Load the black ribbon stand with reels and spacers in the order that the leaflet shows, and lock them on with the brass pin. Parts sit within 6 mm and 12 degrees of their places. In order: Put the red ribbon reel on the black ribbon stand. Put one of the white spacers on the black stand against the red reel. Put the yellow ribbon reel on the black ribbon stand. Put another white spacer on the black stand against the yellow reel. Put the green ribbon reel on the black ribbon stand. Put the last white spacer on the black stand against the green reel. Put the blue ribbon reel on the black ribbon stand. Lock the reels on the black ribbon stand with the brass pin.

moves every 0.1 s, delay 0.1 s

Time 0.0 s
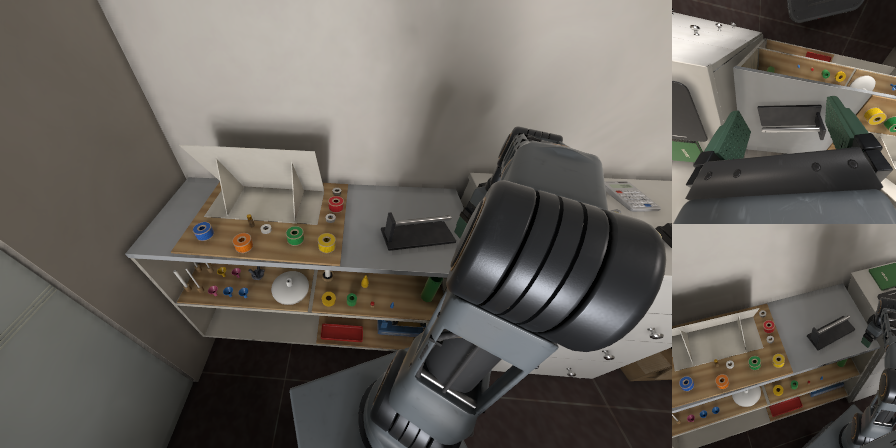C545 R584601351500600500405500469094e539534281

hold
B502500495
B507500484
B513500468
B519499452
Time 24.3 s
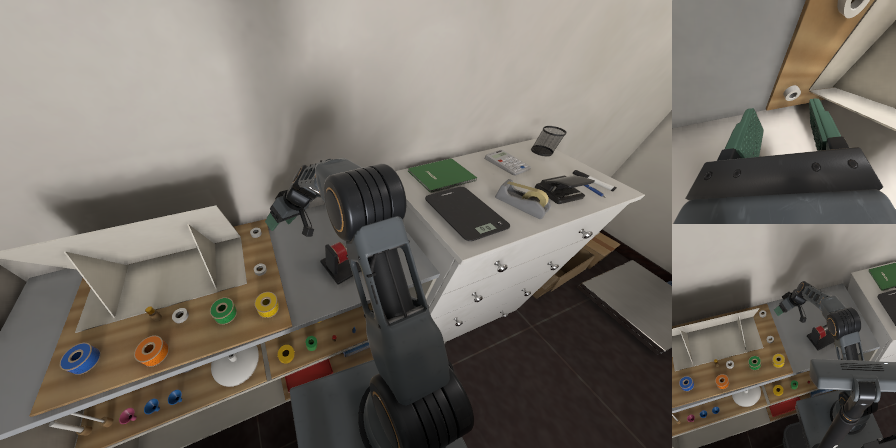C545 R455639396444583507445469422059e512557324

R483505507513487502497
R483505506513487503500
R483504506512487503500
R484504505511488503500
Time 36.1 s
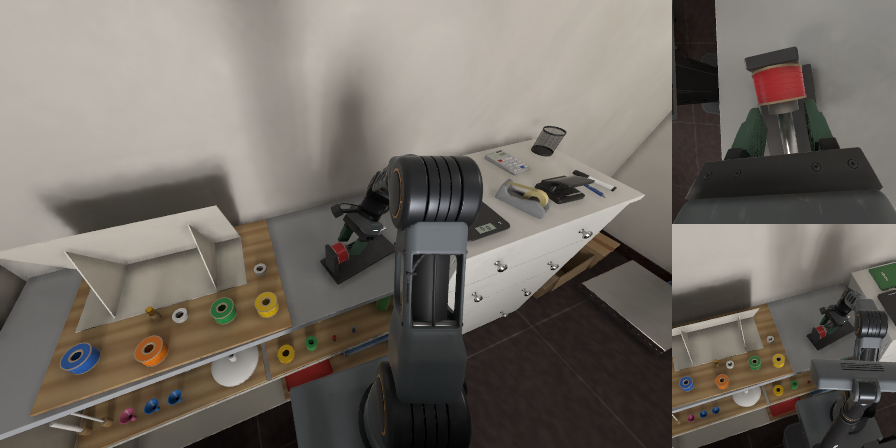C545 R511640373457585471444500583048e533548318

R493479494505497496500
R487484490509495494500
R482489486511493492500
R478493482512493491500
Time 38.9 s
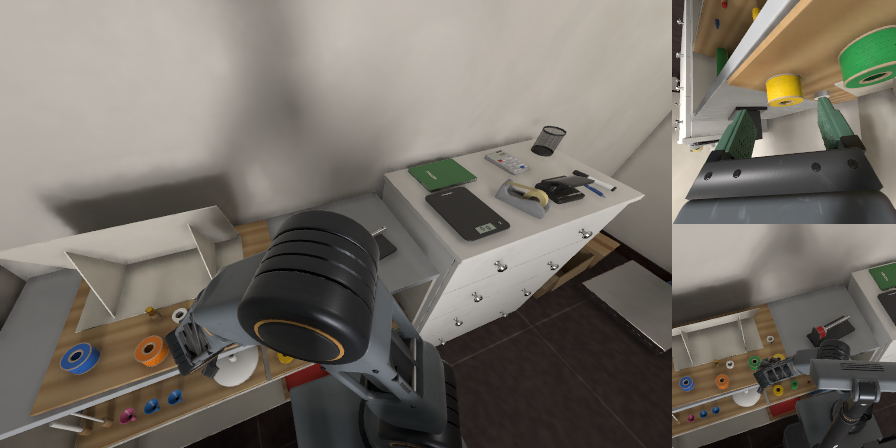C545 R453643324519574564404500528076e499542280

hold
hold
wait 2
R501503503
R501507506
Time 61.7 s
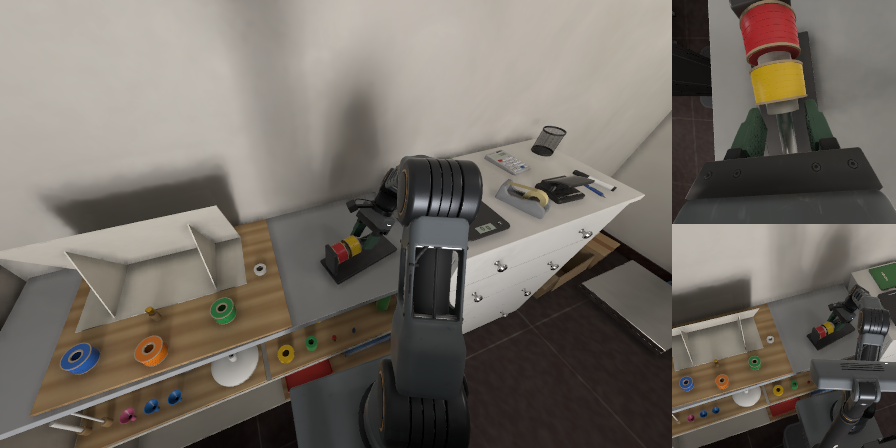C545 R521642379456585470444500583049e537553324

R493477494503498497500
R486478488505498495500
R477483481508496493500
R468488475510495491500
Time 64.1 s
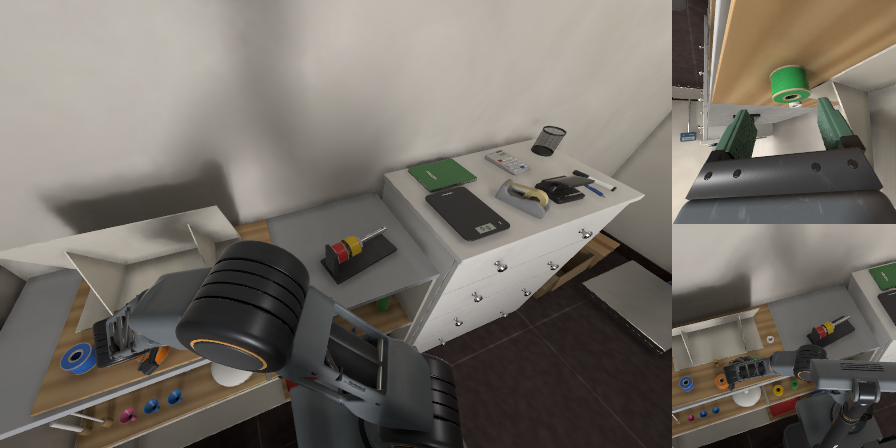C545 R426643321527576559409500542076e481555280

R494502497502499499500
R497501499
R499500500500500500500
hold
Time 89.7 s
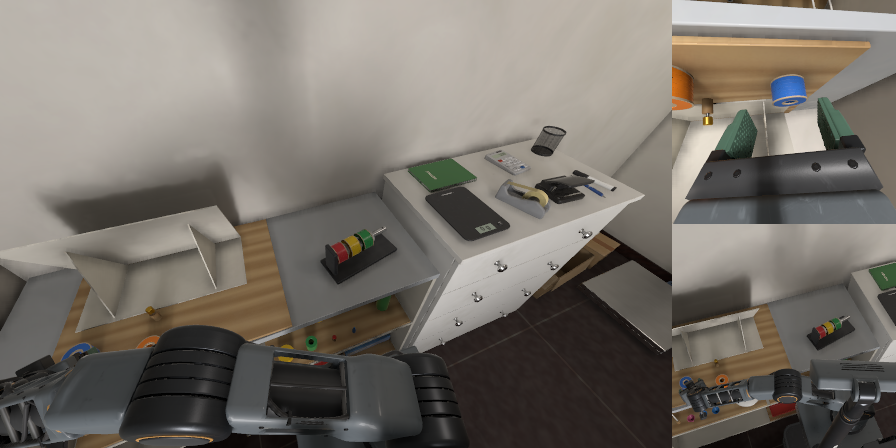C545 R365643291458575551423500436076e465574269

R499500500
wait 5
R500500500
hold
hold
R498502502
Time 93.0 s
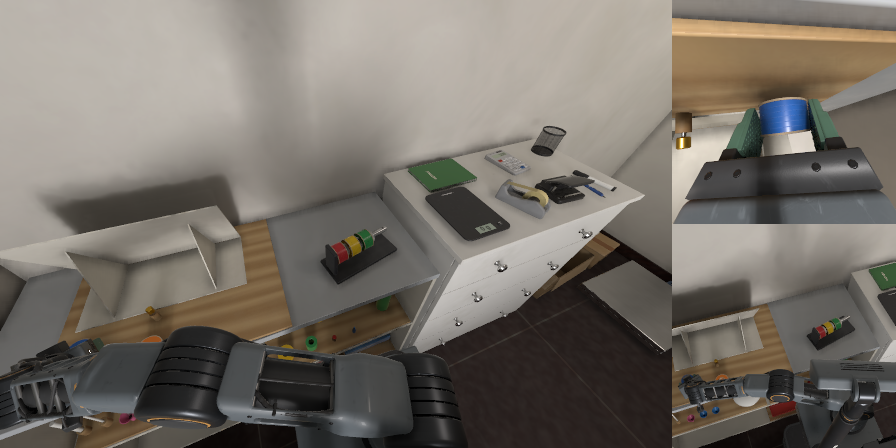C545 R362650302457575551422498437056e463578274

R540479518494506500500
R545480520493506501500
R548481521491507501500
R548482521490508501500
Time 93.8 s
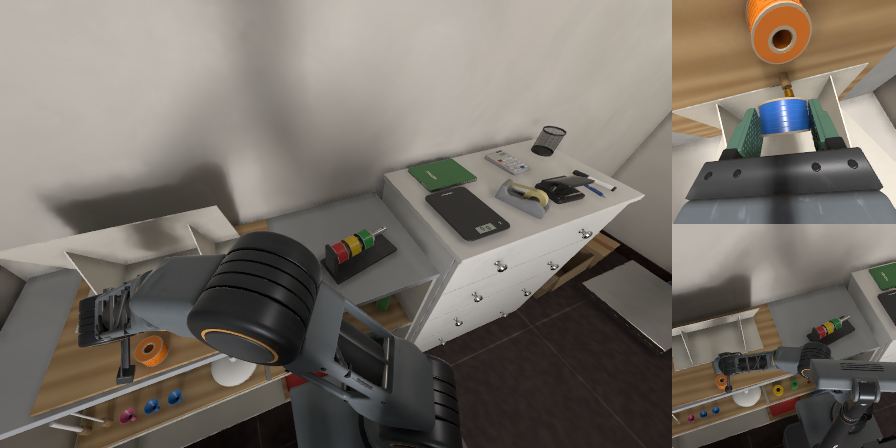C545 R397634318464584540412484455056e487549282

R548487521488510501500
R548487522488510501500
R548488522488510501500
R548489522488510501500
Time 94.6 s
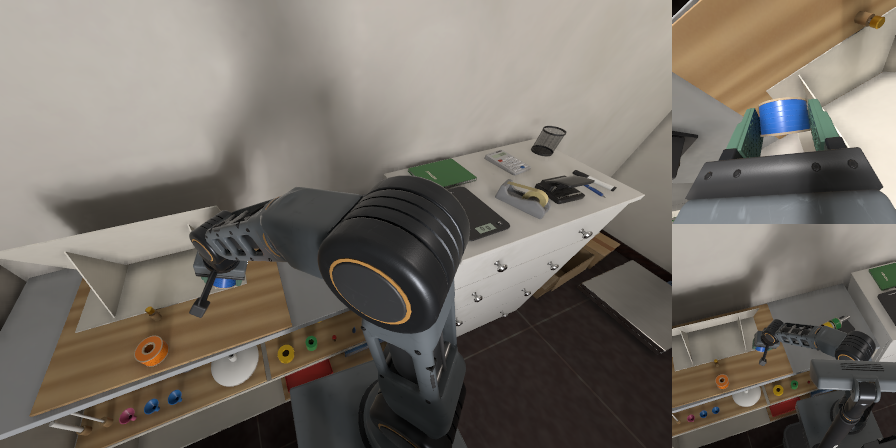C545 R439624337468593519405469492056e516536285

R547493524487511501500
R547494524487511502500
R547496524488511502500
R547496525488511501500
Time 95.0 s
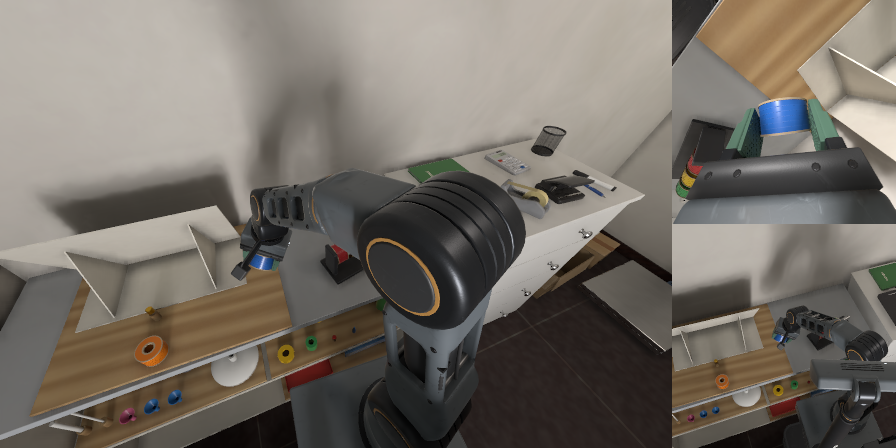C545 R460621348468594506406467513056e523535285

R547496525487511501500
R547497526487510502500
R547498526488510502500
R547498526488510501500
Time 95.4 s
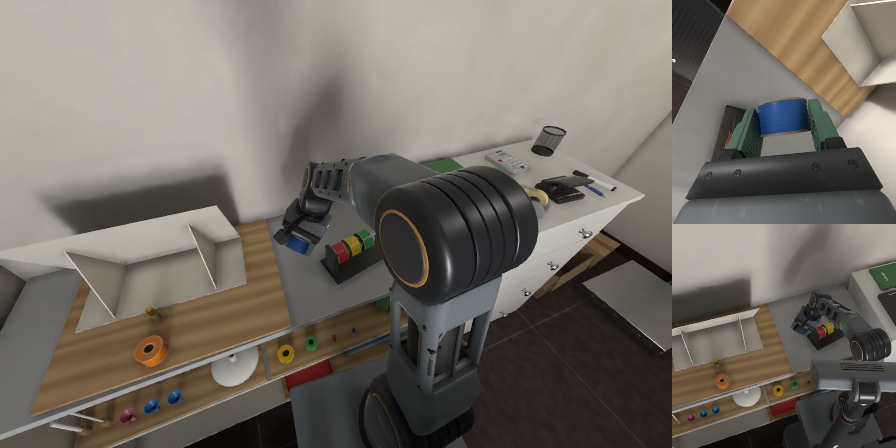C545 R481620358465594494411469534056e526536290

R546498526488510501500
R546499527488510501500
R547500527488510502500
R547500527488510502500
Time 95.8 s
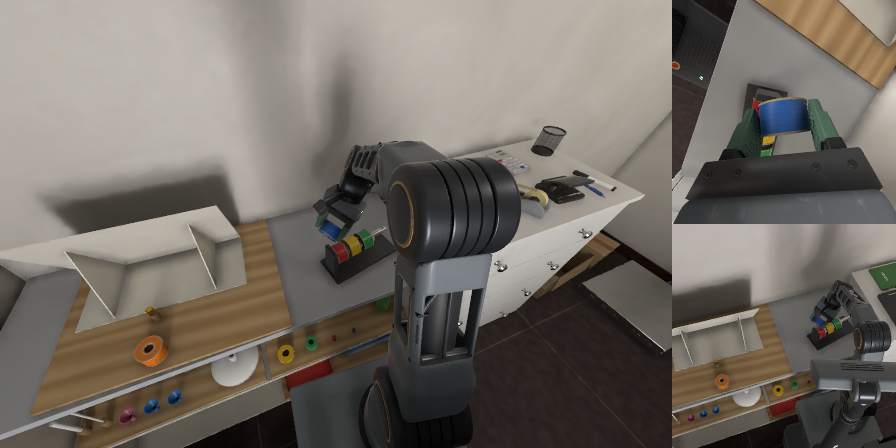C545 R501619370461591482418475552056e530539301

R547500527489510501500
R546501527489509501500
R546502527490509501500
R545504527490509501500
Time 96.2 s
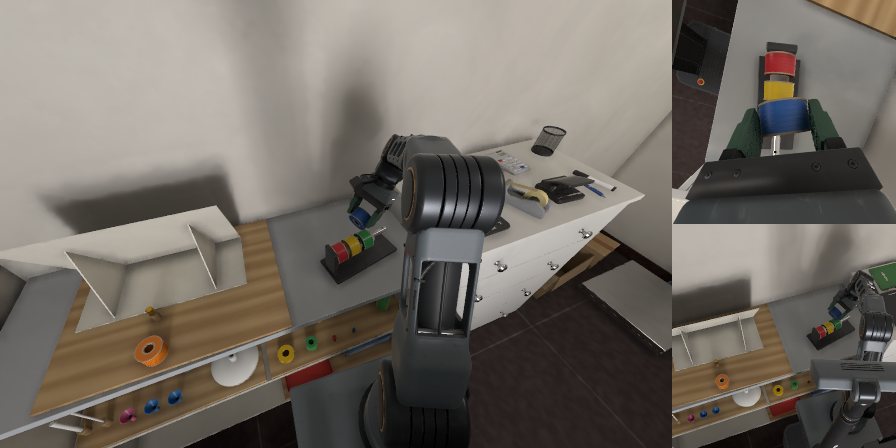C545 R521619381456586473428484567056e537546315

R543509525491508502500
R539516523492507502500
R531524519492507501500
R523530515493506500500
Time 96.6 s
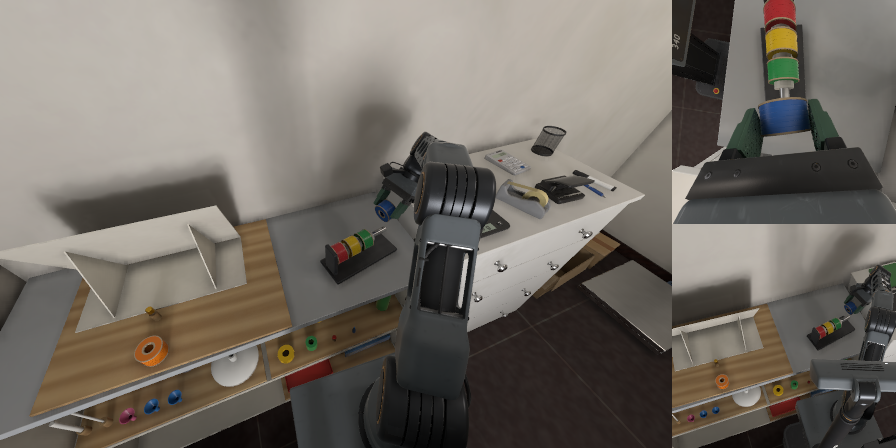C545 R540623392450580467437493577056e546559329

R514532510495504500500
R507529506497503501500
R502521503498502500500
R500514501
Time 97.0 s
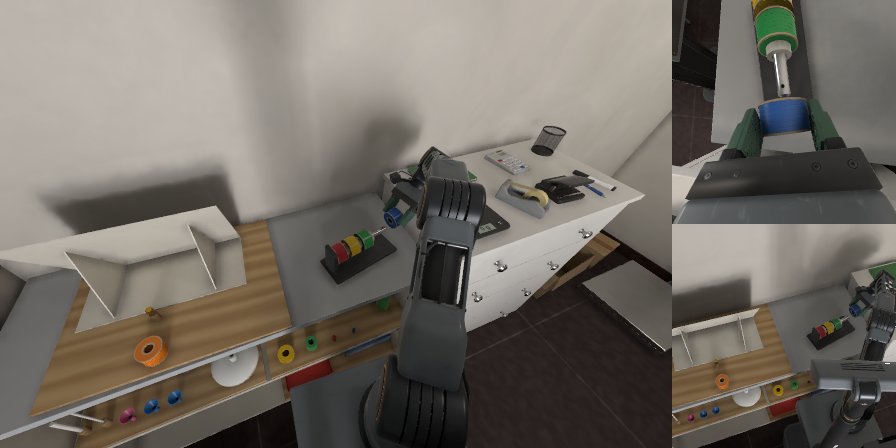C545 R547636397447577464443499582056e551571337

R499507500500501500500
R499503499
R500501500
hold
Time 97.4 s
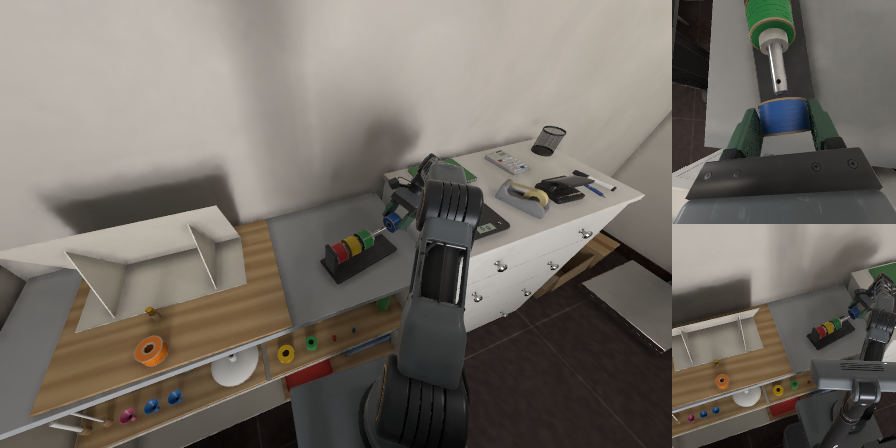C545 R547640397447577464444500583056e551573338

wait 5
R499500499500500500509
R499501499
R497502498500499500500
R495503497
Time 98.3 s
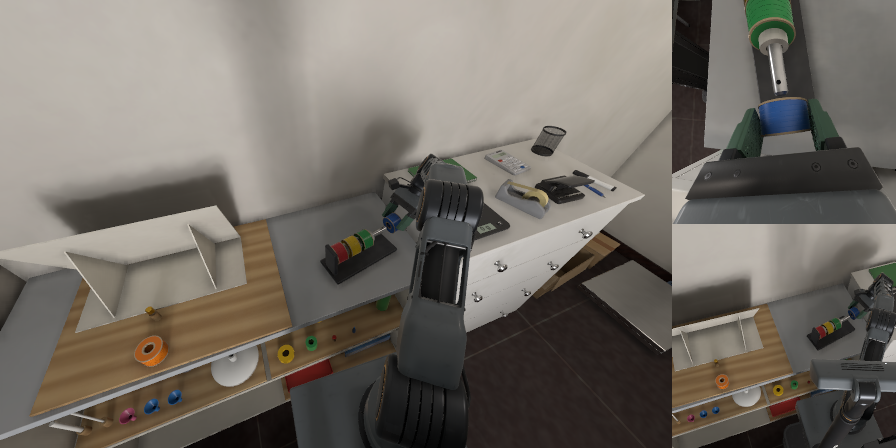C545 R547640397447577464444500583056e551572338

R494503496
R493502495
R491501494
R489500493
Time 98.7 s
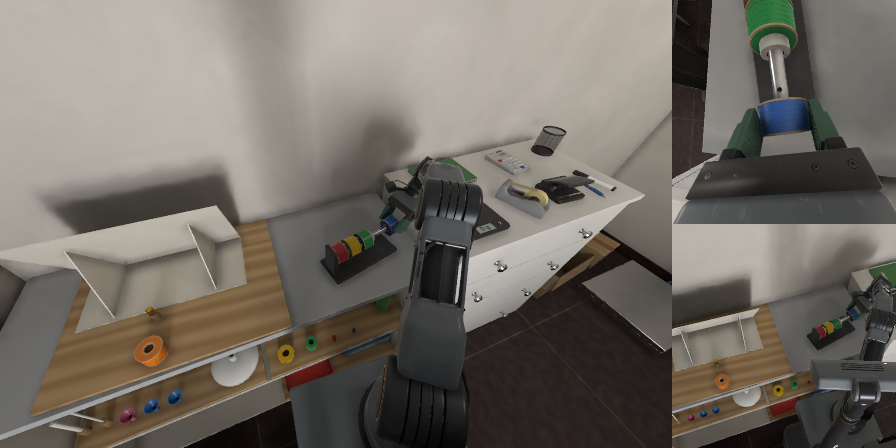C545 R544642395447577464443500582057e550571337

R487501491
R485501490
R483501489
R484501489
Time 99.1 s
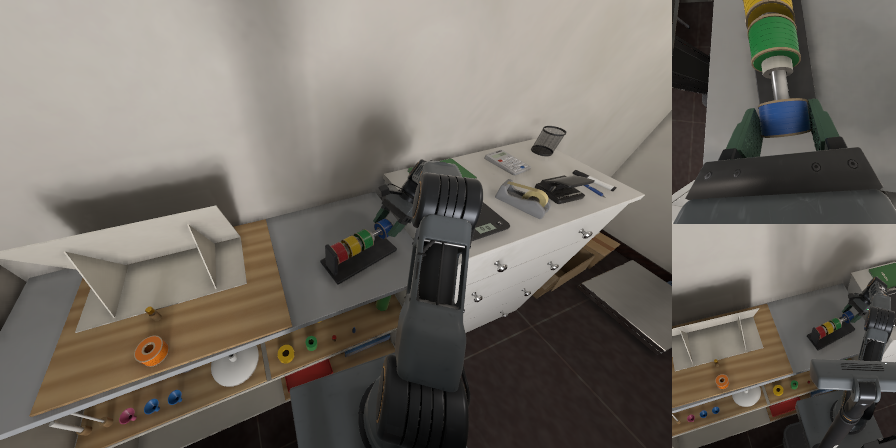C545 R539642391447577464443500582057e547566335

R487500491
R490500493
R494500496
R497500498500500500514
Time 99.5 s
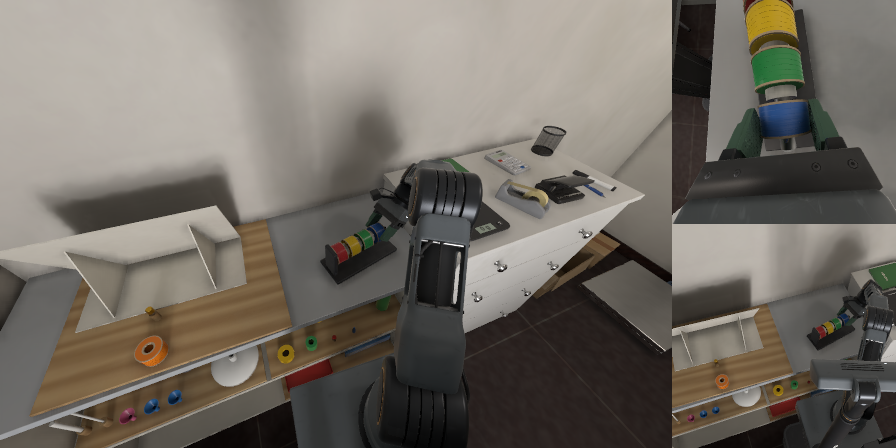C545 R533642387447577464443500582057e545562332

R499500499
hold
hold
hold
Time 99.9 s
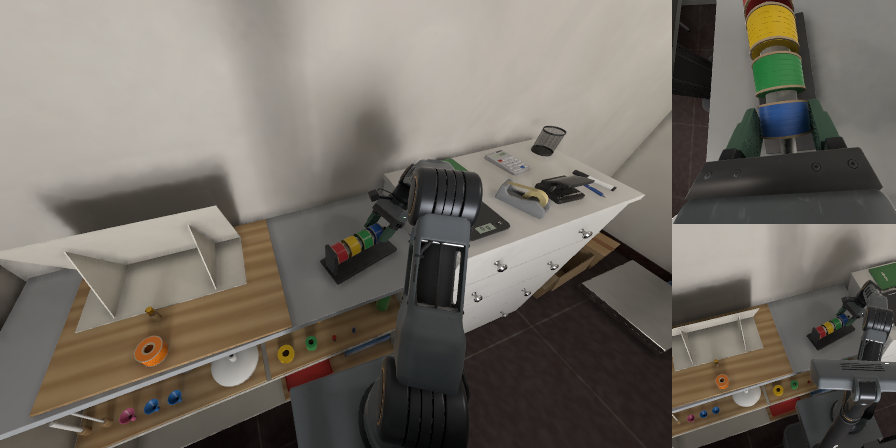C545 R532642387447577464443500582059e544562332

hold
hold
hold
R501495501
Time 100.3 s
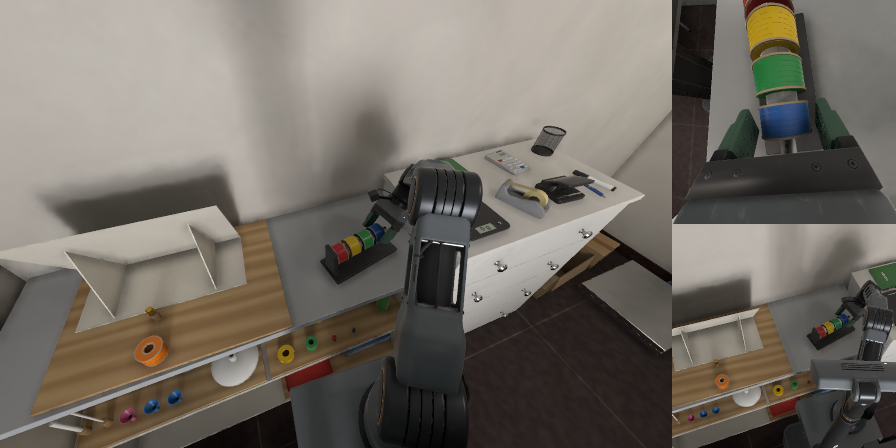C545 R532642387447577464443500582071e544562332

R502490501
R502484501
R500480500501498500500
R495479495503496500500
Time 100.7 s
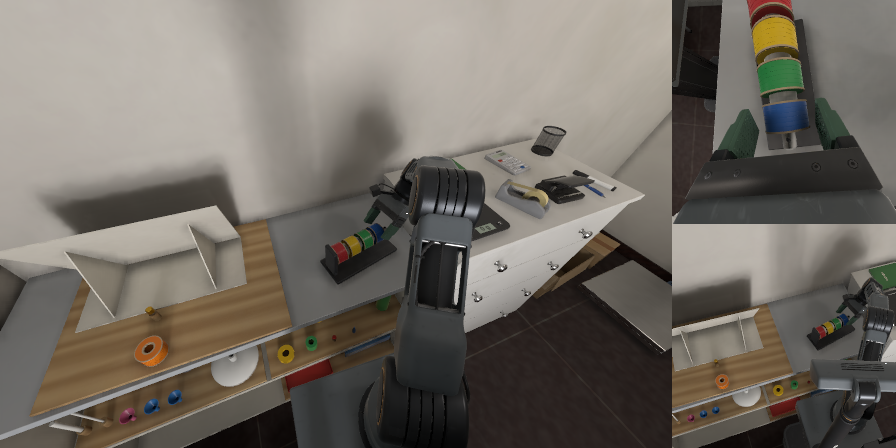C545 R532637387447577464443500582071e544561331

R488480490505494500500
R479484484507491499500
R470489480509488499500
R463492477510486499500
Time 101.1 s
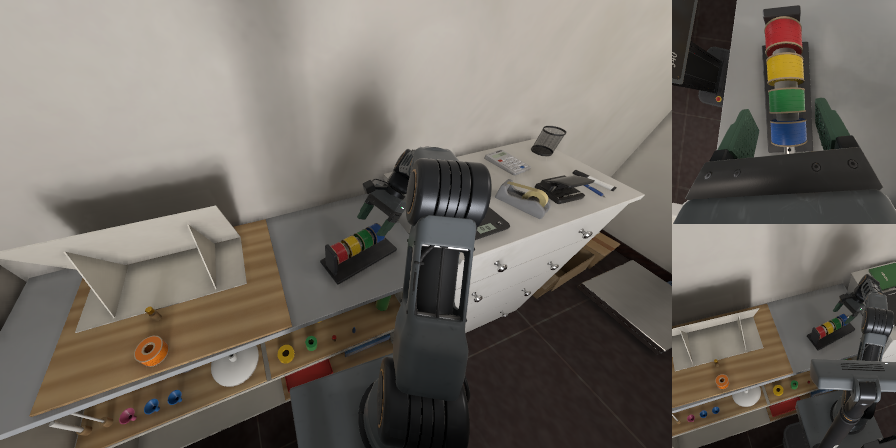C545 R526629382452580465434493575071e541553324

R460494476511485499497
R458494476511485499509
R456494476511485500500
R455495477511486500500
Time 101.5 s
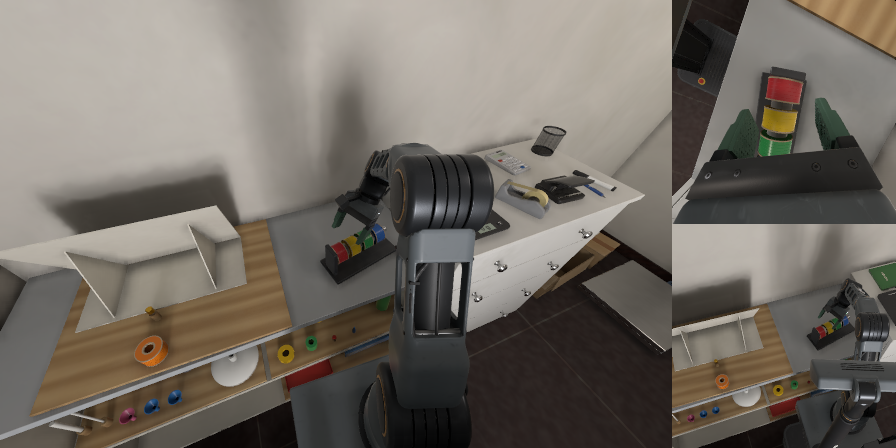C545 R508627371461587469419483556071e532545313

R455497477511486499500
R454498477511485499497
R454499477511485500500
R454500477511486500500
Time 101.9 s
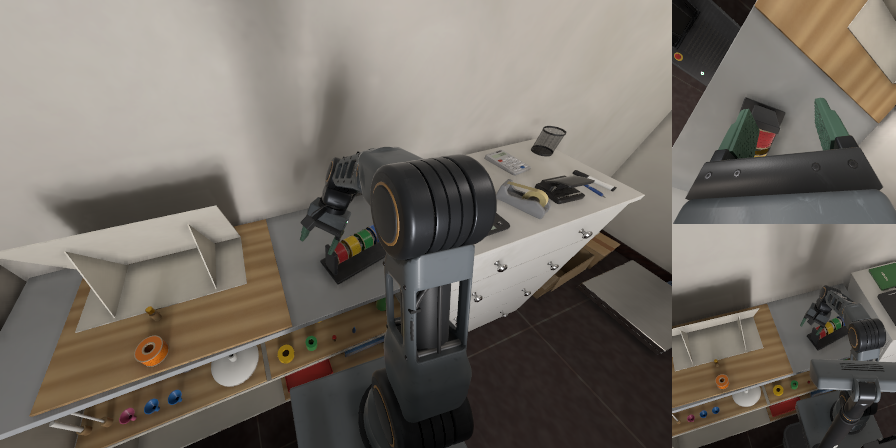C545 R487625361468592477409476533070e526540302

R454501477511486499500
R454502477511485499497
R453502477511485500500
R453503477511485500497
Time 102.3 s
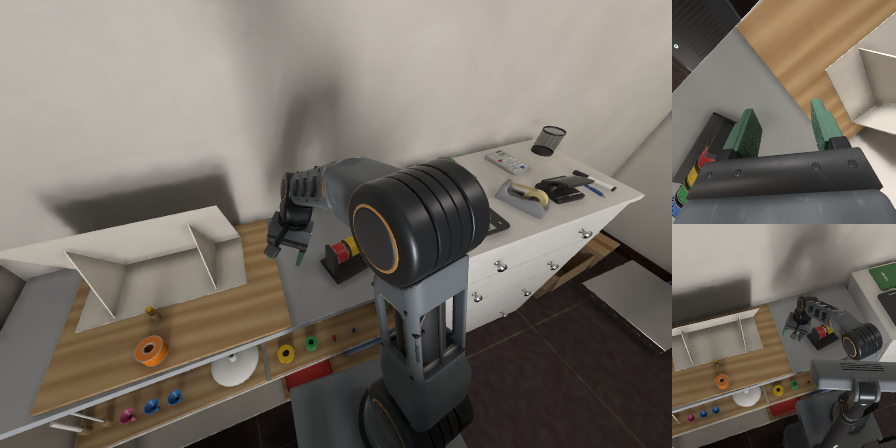C545 R467626350474595486404474507062e521538295

R452504478511486500500
R452505479511486500497
R453505479511485499500
R452505479511485499497
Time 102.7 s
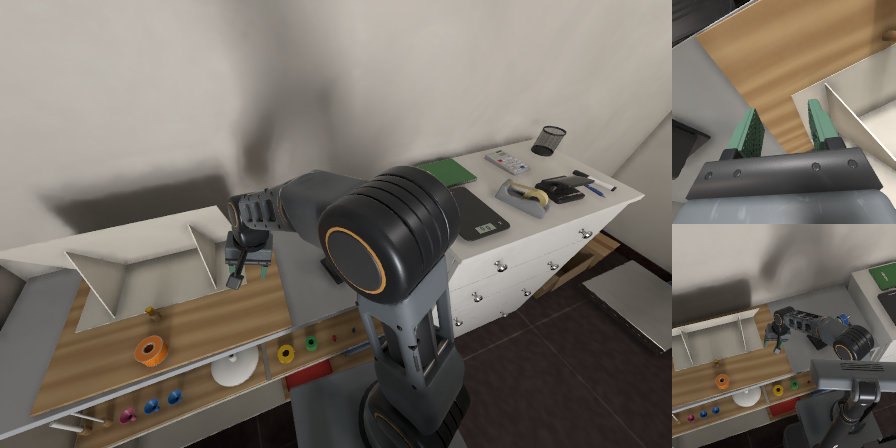C545 R446628340476597497405476481056e514538291

R451505480511486500500
R451505482511486500497
R452505482511485500500
R452506483511485499497
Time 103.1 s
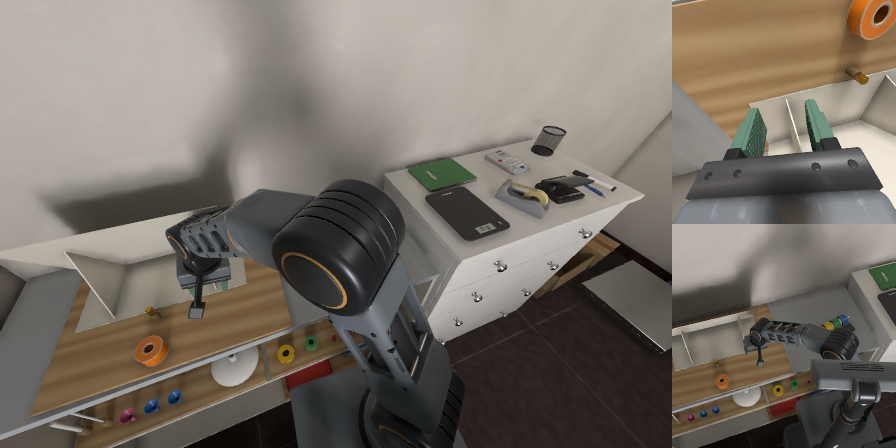C545 R425630331477597508412482457050e504542290

R452506484511486499500
R454507485511486500497
R457507487511486500500
R464507489509488500497
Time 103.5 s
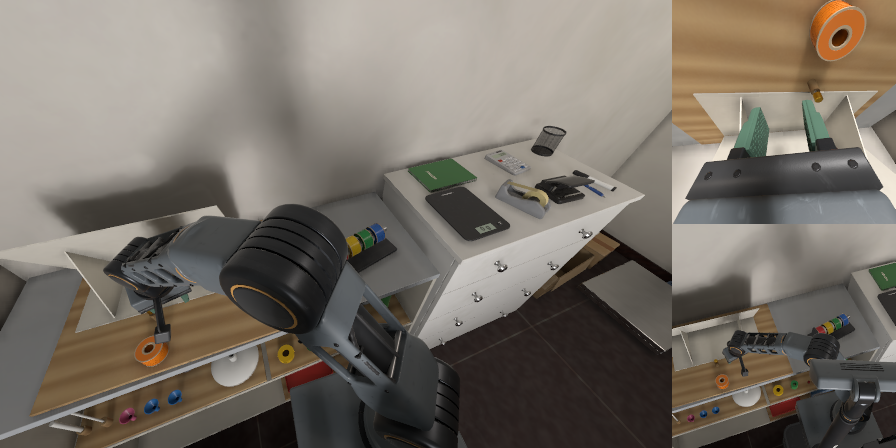C545 R402633323475595520425494434044e488550288

R472506492507491500500
R481504495505494500497
R489502497503497500500
R495501499501498500497
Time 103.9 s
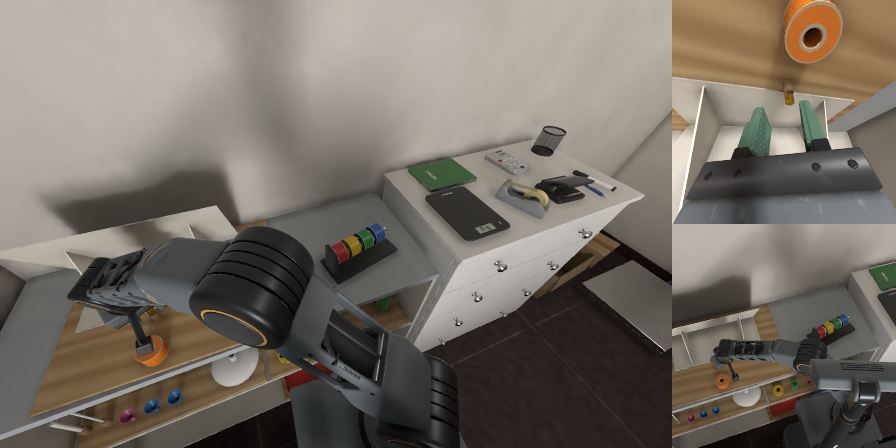C545 R393635320473593525432500427038e482555286

R498500500
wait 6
R500500500
hold
hold
R498504501
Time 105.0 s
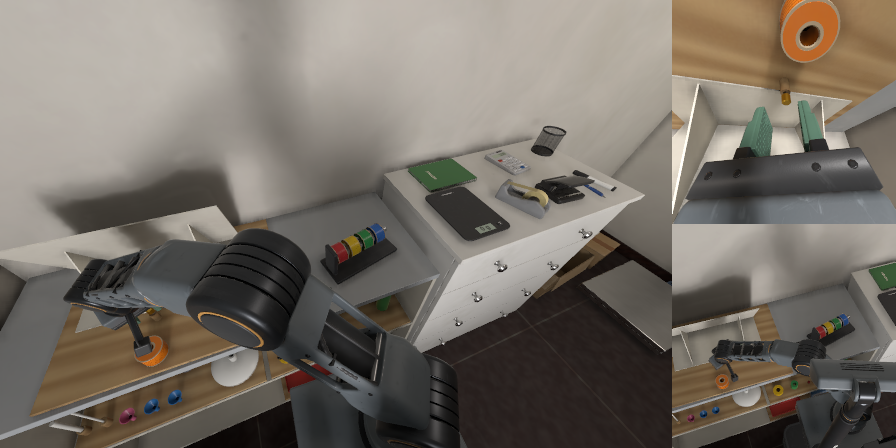C545 R393635320473593525433500426035e482555286

R497509503501500500500
R495515505
R493519506
R492522507
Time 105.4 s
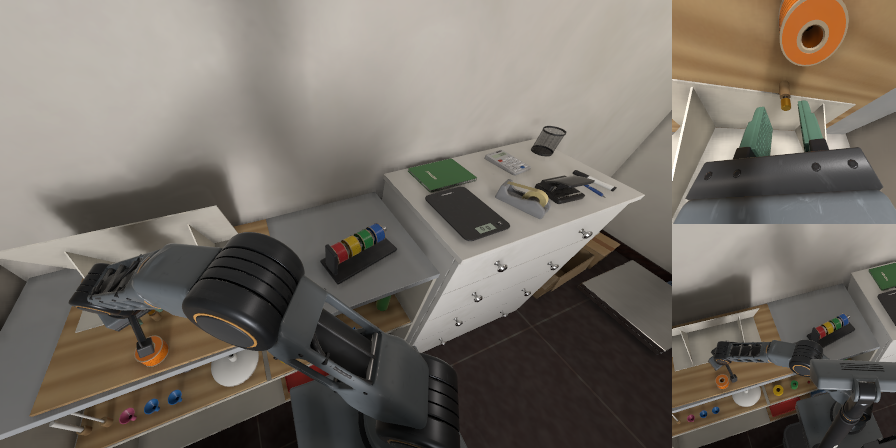C545 R390642322473593525433501426035e478559288

R493521507500500501500
R495516505
R497511503500500500476
R498507502
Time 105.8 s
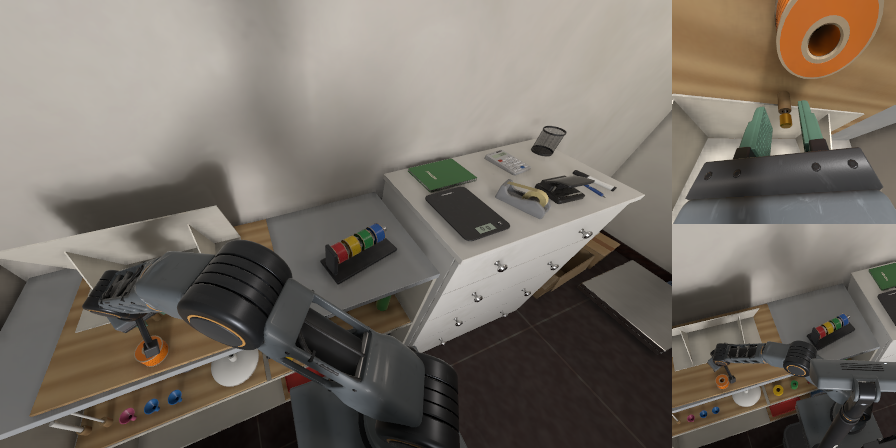C545 R388649324472593525433500426035e475563289

R499503501
R500501501
R500501500
hold
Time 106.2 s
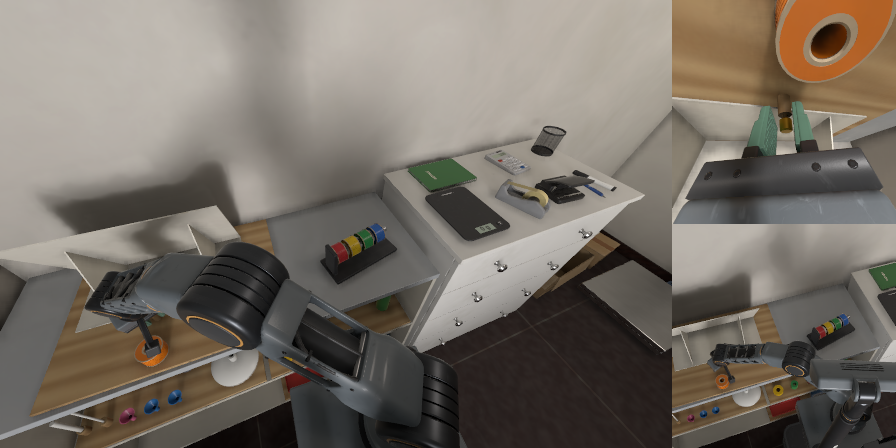C545 R388650324472593525433500426018e474564290

hold
hold
R500500500500500500495
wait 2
R500498500
R500495500500500500504
R500489500
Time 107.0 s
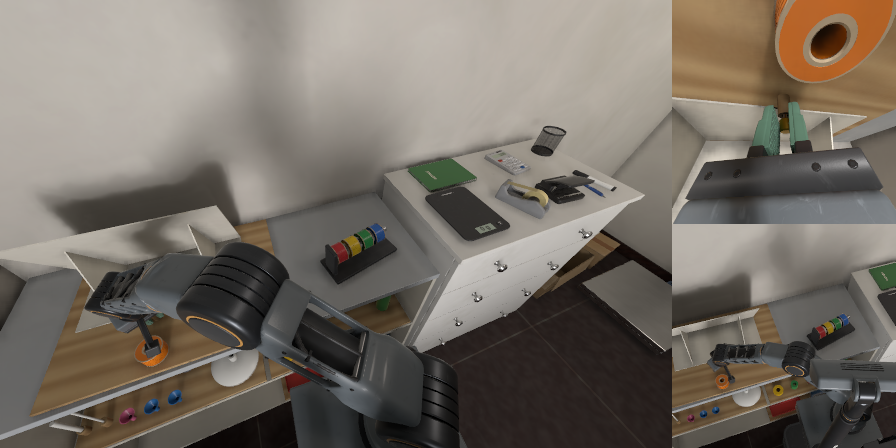C545 R388649324472593525433500426015e474564290

R501485500
R502480501
R506478502500499500500
R514479503500498500500
